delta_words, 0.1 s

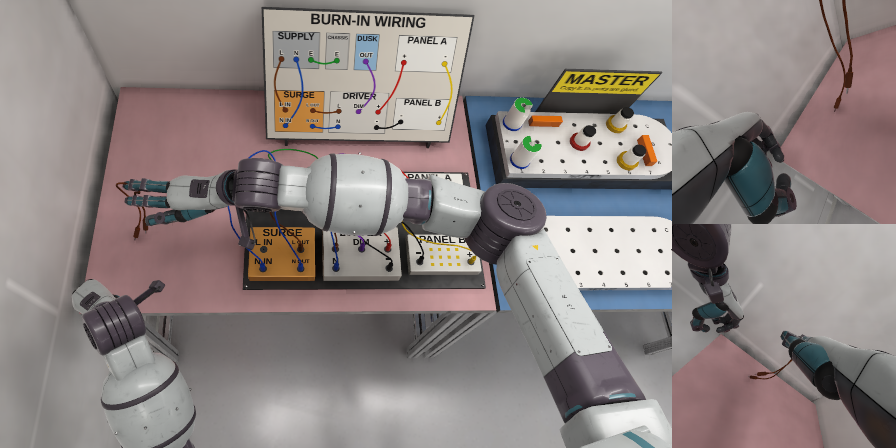R -229 978 475, -17 95 26, -98 -20 9, 35, tips 72 128 91, 37 177 120, 7 189 126. L -406 1128 286, 0 100 -1, 84 -1 -54, 10, tips 25 -36 133, 26 -80 135, 9 -54 93. Base. Camera 1201, 7 91 41, 100 -7 0

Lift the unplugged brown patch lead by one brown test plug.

R right 12 down 12 away 22 tipaway 0 open 1t500500500i500501499m500501500 L right 0 open 1t500500500i500500500m500500500 B500500500
